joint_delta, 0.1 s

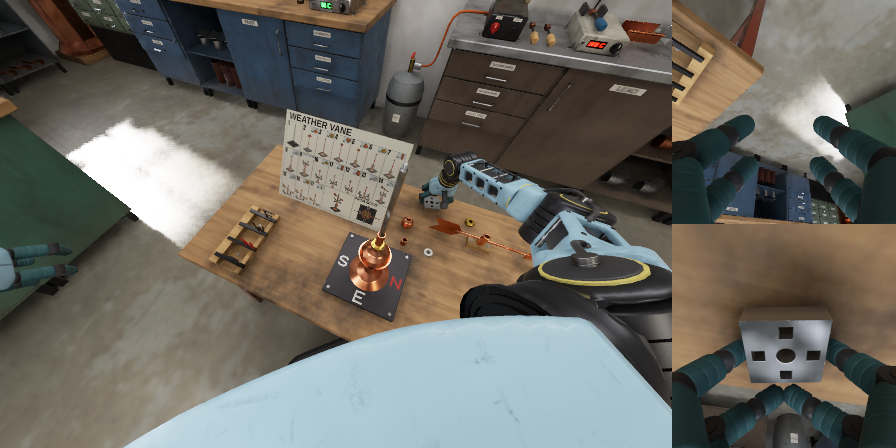R joints 34 58 -48 58 65 -56 -64, 499 -545 21, 21 -12 -97, 50 87 0, 50, tips 19 -31 131, 19 34 131, -19 6 125, -19 -7 125. L joints 72 104 -73 126 80 -60 -64, 440 419 294, 50 0 -87, 0 100 0, 43, tips 18 29 131, 19 -30 131, -19 -29 131, -19 29 131. Torso joints 692. Base. Camera 118 -24 678, 51 -18 -84, -34 -94 0

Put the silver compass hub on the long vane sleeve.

R499512502520501492509485t500518496i500470492m500497498r500503499 L500500500500500500500501t500500500i500499500m500500500r500500500 B500500500
